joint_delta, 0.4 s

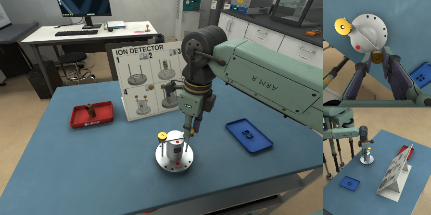R joints 93 111 -65 122 -59 98 -13, 545 -144 134, 0 0 -100, 76 -65 0, 23. Torso joints 530. Base. Head -9 40. Camera 240 -13 490, 76 -11 -64, -15 -99 0

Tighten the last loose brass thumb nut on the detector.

R503507499500503495989494 T499 B500500500 E500500
